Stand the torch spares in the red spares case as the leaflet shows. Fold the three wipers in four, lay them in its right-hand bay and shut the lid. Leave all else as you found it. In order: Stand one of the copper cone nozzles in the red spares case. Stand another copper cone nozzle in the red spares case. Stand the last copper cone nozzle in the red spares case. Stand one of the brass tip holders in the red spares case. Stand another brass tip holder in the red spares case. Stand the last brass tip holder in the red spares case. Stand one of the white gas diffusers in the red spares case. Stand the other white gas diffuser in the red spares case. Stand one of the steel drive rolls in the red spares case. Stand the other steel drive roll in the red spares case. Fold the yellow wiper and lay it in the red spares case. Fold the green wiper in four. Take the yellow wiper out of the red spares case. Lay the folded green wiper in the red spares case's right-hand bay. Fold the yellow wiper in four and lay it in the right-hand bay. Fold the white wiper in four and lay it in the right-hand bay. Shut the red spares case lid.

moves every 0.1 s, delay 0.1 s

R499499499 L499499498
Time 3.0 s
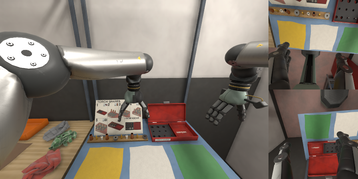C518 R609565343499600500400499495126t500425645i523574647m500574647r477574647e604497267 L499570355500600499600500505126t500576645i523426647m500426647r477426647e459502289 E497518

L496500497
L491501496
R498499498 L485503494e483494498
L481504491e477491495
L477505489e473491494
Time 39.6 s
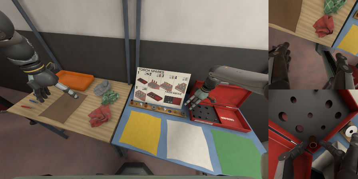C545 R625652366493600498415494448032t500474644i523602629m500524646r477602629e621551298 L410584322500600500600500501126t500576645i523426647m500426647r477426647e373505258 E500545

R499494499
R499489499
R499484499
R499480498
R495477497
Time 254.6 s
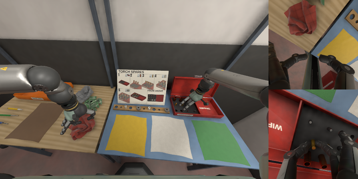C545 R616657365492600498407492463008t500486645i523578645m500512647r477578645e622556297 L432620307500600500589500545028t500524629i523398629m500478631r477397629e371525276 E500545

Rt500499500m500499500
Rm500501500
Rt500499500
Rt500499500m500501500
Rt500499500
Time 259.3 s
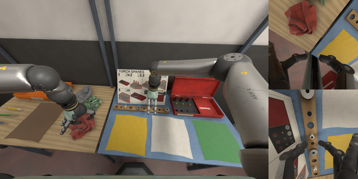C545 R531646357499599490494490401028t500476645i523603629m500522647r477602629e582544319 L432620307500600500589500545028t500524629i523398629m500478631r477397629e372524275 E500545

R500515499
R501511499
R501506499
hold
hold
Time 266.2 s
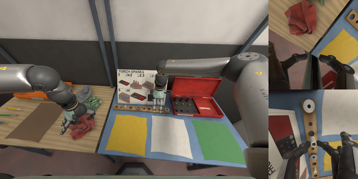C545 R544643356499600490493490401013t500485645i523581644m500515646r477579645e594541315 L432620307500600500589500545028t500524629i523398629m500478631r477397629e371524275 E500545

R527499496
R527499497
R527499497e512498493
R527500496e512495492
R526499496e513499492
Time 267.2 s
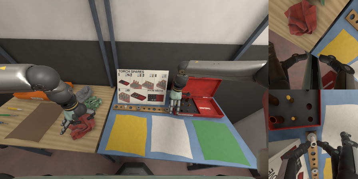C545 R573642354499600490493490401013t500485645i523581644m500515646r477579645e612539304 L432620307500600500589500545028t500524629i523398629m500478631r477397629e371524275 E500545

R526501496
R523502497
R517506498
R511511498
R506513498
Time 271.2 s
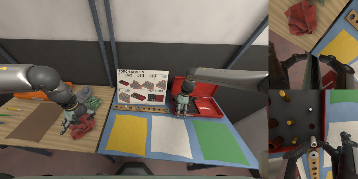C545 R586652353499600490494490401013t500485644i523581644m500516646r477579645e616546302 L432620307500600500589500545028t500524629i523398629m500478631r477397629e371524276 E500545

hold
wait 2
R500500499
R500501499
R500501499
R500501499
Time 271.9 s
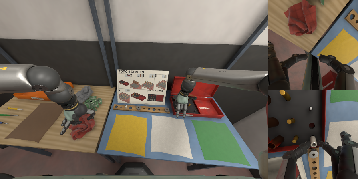C545 R585653354499599490494490401013t500485644i523581644m500516646r477579645e616547302 L432620307500600500589500545028t500524629i523398629m500478631r477397629e371524276 E500545

R500502499t500505499m500489496r500499500
R500502499
R500501499
R500501498
R500502498
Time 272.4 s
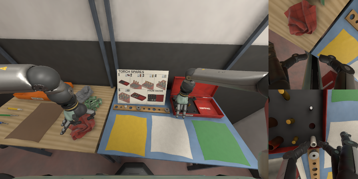C545 R585654354499600490494490401013t500484645i523581644m500515646r477578645e616547302 L432620307500600500589500545028t500524629i523398629m500478631r477397629e371524276 E500545

R501502499
R501501499
R500501499
R500501499
hold
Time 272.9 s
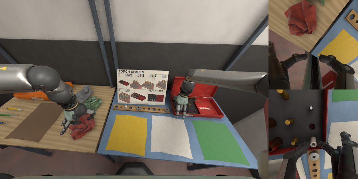C545 R586655354499599490494490401013t500484645i523581644m500515646r477578645e616548302 L432620307500600500589500545028t500524629i523398629m500478631r477397629e371524276 E500545

hold
Rt500505498m500492497
Rt500502499m500497499
Rt500499500m500501500
hold
Rt500499500m500501500
Rt500499500m500501500
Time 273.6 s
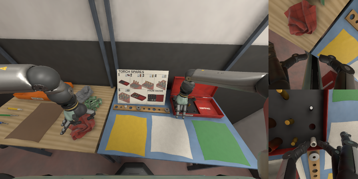C545 R586655354499600490494490401016t500483645i523581644m500517646r477578645e616548302 L432620307500600500589500545028t500524629i523398629m500478631r477397629e371524276 E500545

Rt500496500m500503500
Rm500503500
Rt500496500i500508495r500509495
Ri500512493m500501500r500516491
Ri500516489r500517490
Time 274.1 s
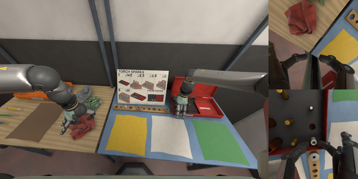C545 R586655354499600490494490401023t500479646i523587641m500520646r477585642e616548302 L432620307500600500589500545028t500524629i523398629m500478631r477397629e371524276 E500545

Rr500515490
Ri500509493r500510492
Rt500500499i500509493r500507494
hold
Ri500504496r500503498
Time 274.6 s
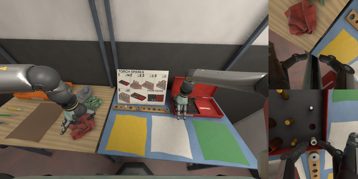C545 R586655354499600490494490401023t500478645i523601631m500520646r477601630e616548302 L432620307500600500589500545028t500524629i523398629m500478631r477397629e371524276 E500545

Ri500502498
hold
hold
R500495498t500497500m500503500
R500489498
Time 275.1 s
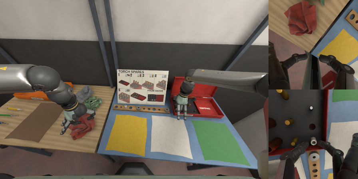C545 R586655353499600490494490401024t500478645i523603629m500520646r477603629e616548302 L432620307500600500589500545028t500524629i523398629m500478631r477397629e371524275 E500545

R499484499t500498500
R497481500
R489481500
R481484500
R471490502
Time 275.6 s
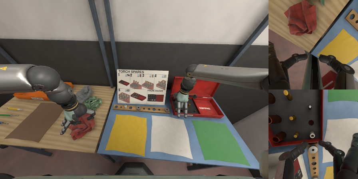C545 R581646354499600490494490401029t500476645i523603629m500523646r477603629e615544302 L432620307500600500589500545028t500524629i523398629m500478631r477397629e371524276 E500545

R464496502
R460499502
R458499502
R457499502
R458500502e471501517
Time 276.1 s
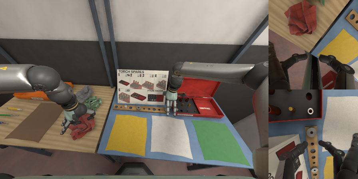C545 R560645355499599490494490401029t500476645i523603629m500523646r477603629e604544310 L432620307500600500589500545028t500524629i523398629m500478631r477397629e371524276 E500545

R458500502e470500516
R458499503
R458499502
R458499502
R458499502
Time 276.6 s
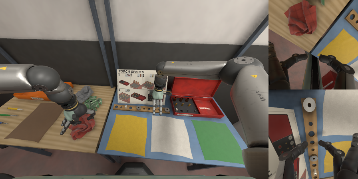C545 R536645357499599490494490401029t500476645i523603629m500523646r477603629e587545318 L432620307500600500589500545028t500524629i523398629m500478631r477397629e371524275 E500545

R458499502
R459499502
R459499502e461501507
R458499502e457495505
R459499503e457496503
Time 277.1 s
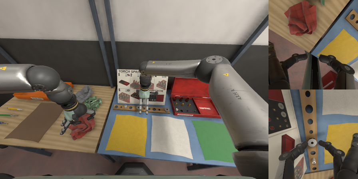C545 R513645358499599489494489401029t500476645i523603629m500523646r477603629e567545322 L432620307500600500589500545028t500524629i523398629m500478631r477397629e371524275 E500545

R459499503
R459499502
R460499502
R463499502
R468500501
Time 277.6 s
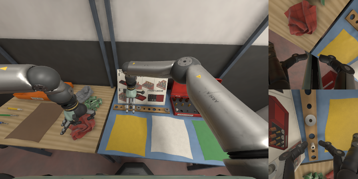C545 R490645360499599489494489401029t500476645i523603629m500523646r477603629e544548321 L433620307500600500589500545028t500524629i523398629m500478631r477397629e372524276 E500545

R473502501
R482508500
R491514499
R498514499
R501510499
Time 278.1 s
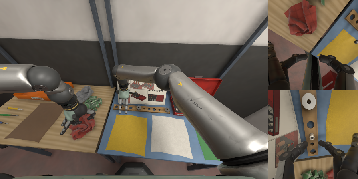C545 R481650360499599489494489401029t500476645i523603629m500523646r477603629e532553318 L433620307500600500589500545028t500524629i523398629m500478631r477397629e372524276 E500545

R501505498
R501501498
hold
hold
hold
hold
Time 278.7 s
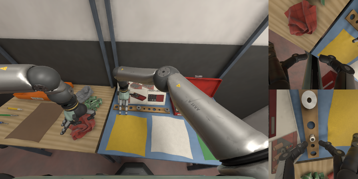C545 R481652360499599489494489401029t500476645i523603629m500523646r477603629e532554318 L433620307500600500589500545028t500524629i523398629m500478631r477397629e372524276 E500545

R502499498
R503499498
hold
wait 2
R502501499t500501500m500498500
R502503499t500504499i500497503m500493498r500498501
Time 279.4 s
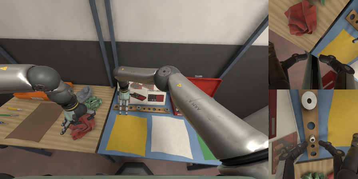C545 R481652360499599489494489401029t500476645i523603629m500523646r477603629e532555318 L433620307500600500589500545028t500524629i523398629m500478631r477397629e372524276 E500545

R502506498t500501500i500500501m500499500r500499500
R501508498t500504499i500498502m500495498r500499501
R501508498t500500501i500501499m500502501r500502498
R502507499m500502501
R502506499
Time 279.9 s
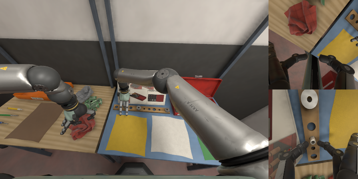C545 R482656360499599489494489401022t500479644i523601631m500519646r477602629e531557318 L433620307500600500589500545028t500524629i523398629m500478631r477397629e372524276 E500545

R501505498t500499500
Rr500502498
Rr500502498
hold
hold
Rt500504500m500497500r500505495
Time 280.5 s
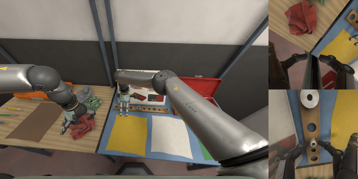C545 R482658360499599489494489401025t500477645i523601630m500521647r477597634e531558318 L433620307500600500589500545028t500524629i523398629m500478631r477397629e372524276 E500545

Rt500505500m500495500
hold
Rt500505500m500495500
Rt500505500m500495500
Rt500505500m500495500
Rt500502499i500501499m500495498r500504496
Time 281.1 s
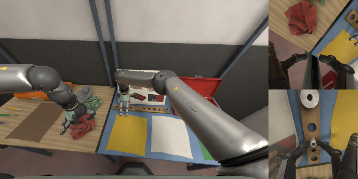C545 R482658360499599489494489401015t500483645i523601630m500516647r477598633e531558318 L433620307500600500589500545028t500524629i523398629m500478631r477397629e372524276 E500545

R502500498t500505498i500498502m500490496r500501499
Rt500505497i500494505m500489495r500497502
Rt500508497i500492506m500489496r500495504
Ri500492506r500495504
Ri500494505r500497502
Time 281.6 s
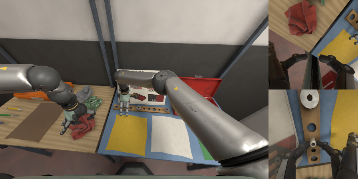C545 R482658360499599489494489401013t500484645i523594637m500514646r477591638e531559318 L433620307500600500589500545028t500524629i523398629m500478631r477397629e372524276 E500545

Rt500507498i500493504
hold
Ri500498501r500498501
Ri500503498r500497502
hold
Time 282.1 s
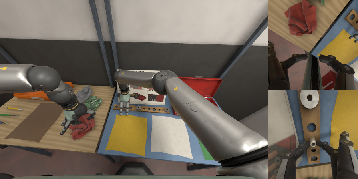C545 R482658360499599489494489401013t500484645i523584643m500514647r477588640e531559318 L433620307500600500589500545028t500524629i523398629m500478631r477397629e372524276 E500545

Rr500496502
Rr500498501
hold
Ri500503498r500498501
R501498499
R501497499
R501495498r500498501
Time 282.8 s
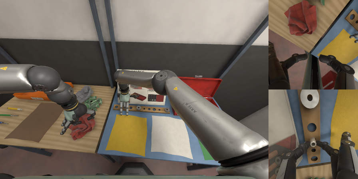C545 R482658361499599489494489401013t500484645i523586642m500514647r477583643e531558318 L433620307500600500589500545028t500524629i523398629m500478631r477397629e372524276 E500545

R501495498
R502496498
Rr500498501
hold
hold
R501496498
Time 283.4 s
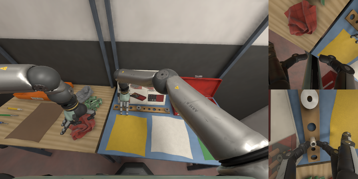C545 R482657360499599489494489401013t500484645i523586642m500514647r477581644e532557318 L433620307500600500589500545028t500524629i523398629m500478631r477397629e372524276 E500545

R501492498
R502489499
R502487499
R501485498
R501484498
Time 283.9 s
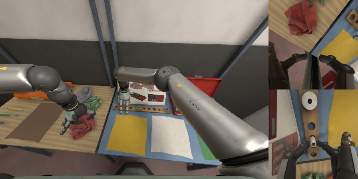C545 R482651360499599490494489401013t500484645i523586642m500514647r477581644e533554318 L433620307500600500589500545028t500524629i523398629m500478631r477397629e372524276 E500545

R503481499
R505480498
R512483497
R521489497
R528494496
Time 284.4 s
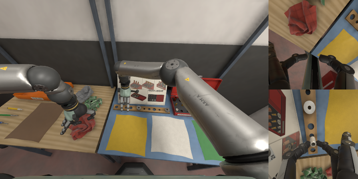C545 R487643360499599490494490401013t500484645i523587642m500514647r477581644e541547320 L433620307500600500589500545028t500524629i523398629m500478631r477397629e372524276 E500545

R531498496
R532499496
R533499495e529494502
R533499495
R533499496
